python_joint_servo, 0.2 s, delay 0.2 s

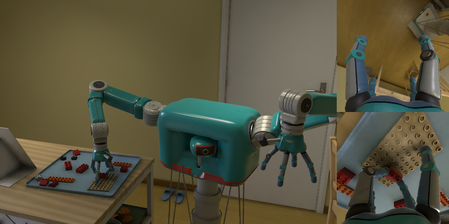R joints 73 103 -86 137 90 -68 115, 292 -396 33, -1 -1 -100, 42 -91 0, 24, tips 0 -18 122, 76 0 122, 0 19 122, -78 0 121. L joints 145 93 -124 96 -60 101 -67, 386 448 308, 0 0 -100, 0 -100 0, 126, tips 0 73 123, 73 0 123, 0 -73 123, -73 0 123. Torso joints 401. Base. Camera 1367 673 779, -80 -53 -29, -55 84 0
right.servo_j([1.274, 1.806, -1.498, 2.395, 1.565, -1.189, 1.999])
right.gripper.move(0.024)
right.move_thumb(0.000, -0.018, 0.122)
right.move_index(0.076, 0.000, 0.122)
right.move_middle(0.000, 0.019, 0.122)
right.move_ring(-0.078, 0.000, 0.121)
left.servo_j([2.534, 1.626, -2.160, 1.679, -1.045, 1.754, -1.167])
left.gripper.move(0.126)
left.move_thumb(0.000, 0.073, 0.123)
left.move_index(0.073, 0.000, 0.123)
left.move_middle(0.000, -0.073, 0.123)
left.move_ring(-0.073, 0.000, 0.123)
torso.move(0.401)
base.move(0.000, 0.000, 0.000)

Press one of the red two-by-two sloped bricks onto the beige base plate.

right.servo_j([1.273, 1.847, -1.490, 2.403, 1.593, -1.162, 1.971])
right.gripper.move(0.010)
right.move_thumb(0.000, 0.010, 0.102)
right.move_middle(0.000, -0.021, 0.088)
right.move_ring(-0.076, 0.000, 0.122)
left.servo_j([2.534, 1.625, -2.160, 1.677, -1.044, 1.755, -1.168])
